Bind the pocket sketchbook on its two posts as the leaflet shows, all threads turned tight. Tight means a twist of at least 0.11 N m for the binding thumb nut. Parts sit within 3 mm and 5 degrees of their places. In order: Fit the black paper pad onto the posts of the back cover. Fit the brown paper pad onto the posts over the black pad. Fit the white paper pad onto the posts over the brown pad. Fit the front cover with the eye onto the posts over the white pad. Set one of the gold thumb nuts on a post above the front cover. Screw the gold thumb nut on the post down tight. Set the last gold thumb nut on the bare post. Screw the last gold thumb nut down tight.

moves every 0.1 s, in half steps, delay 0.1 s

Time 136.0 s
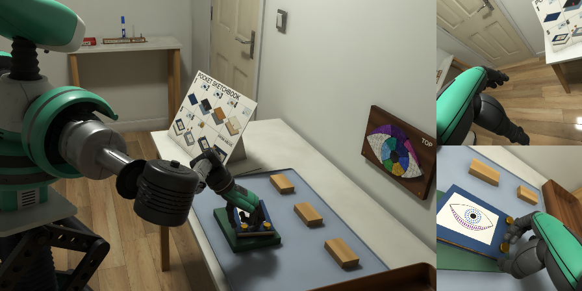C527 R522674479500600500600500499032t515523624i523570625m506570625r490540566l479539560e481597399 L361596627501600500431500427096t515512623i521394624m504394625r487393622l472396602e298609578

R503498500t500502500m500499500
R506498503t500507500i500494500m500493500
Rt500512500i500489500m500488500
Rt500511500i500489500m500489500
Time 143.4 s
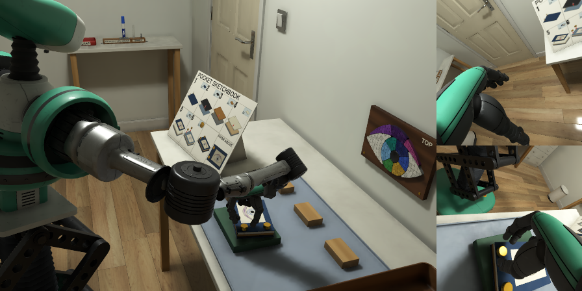C527 R523670479501600501406500533032t515523624i524570625m506570625r490541564l479539559e491606414 L361596627501600500431500427096t515512623i521394624m504394625r487393622l472396602e298609578

R500480500497406500500
R499478501500410500500r500499501e518504546
R494466503500426500500e516480532
R489454502497442500500e513450518
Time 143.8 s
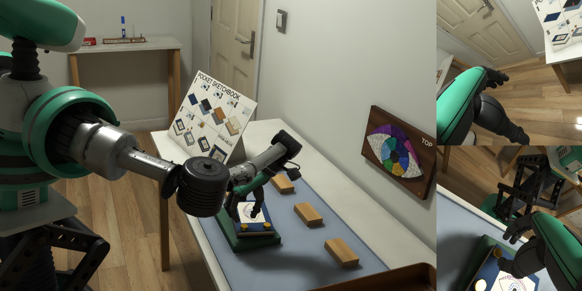C527 R522666479500600501405500468031t515524624i524570625m506570625r490540566l479539560e495610425 L361596627501600500431500427096t515512623i521394624m504394625r487393622l472396602e298609578

R486450502499450499500e510432507
R486450502500454500500e505428506
R484448501499450501500e502428509
R483446502499446501500e498426510 Le499500499
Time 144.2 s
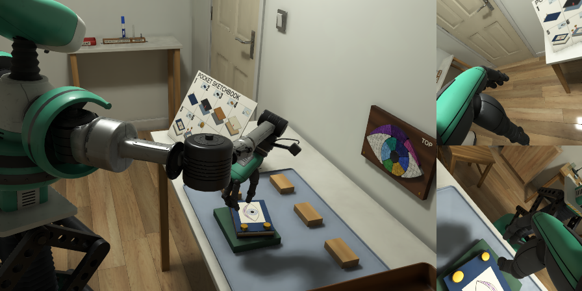C527 R519655480500600501424501435031t515524624i524570625m506570625r490540566l479539560e498597427 L361596627501600500431500427096t515512623i521394624m504394625r487393622l472396602e298609578

R480444502499444501500e494428508 Le500500500
R482448501499462501500e491440505
R484458501e491456502
R492474500e494476500
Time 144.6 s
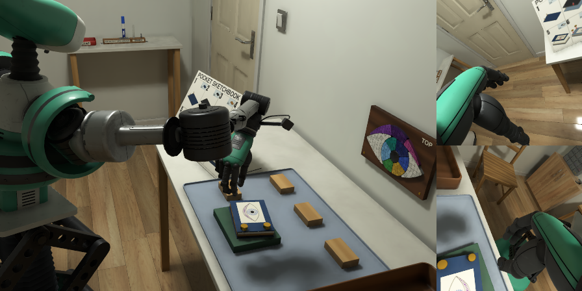C527 R515644480499600500449500414031t515524624i524570625m506570625r490540566l479539560e496583428 L361596627501600499431500427096t515512623i521394624m504394625r487393622l472396602e298609578

Re499492501
hold
hold
hold
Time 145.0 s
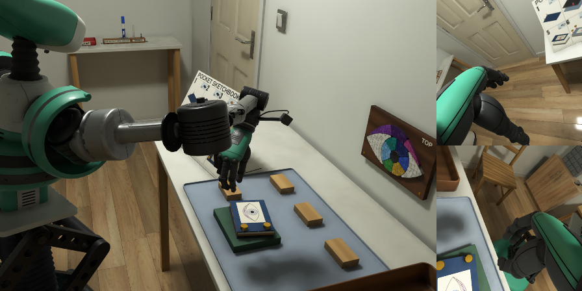C527 R515642480499600500449500414031t515524624i524570625m506570625r490540566l479539560e496580428 L361596627501600500431500427096t515512623i521394624m504394625r487393622l472396602e298609578

hold
hold
R500500503
hold
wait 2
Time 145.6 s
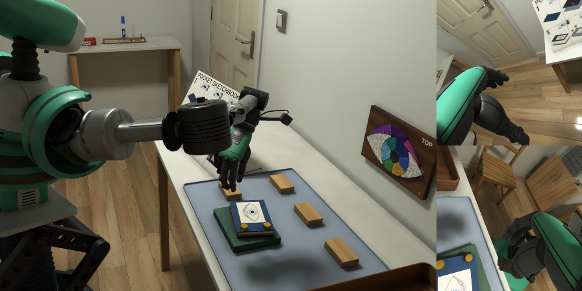C527 R515642480499600500449500414031t515524624i524570625m506570625r490540566l479539560e496579429 L361596627501600500431500427096t515512623i521394624m504394625r487393622l472396602e298609578

hold
hold
hold
hold
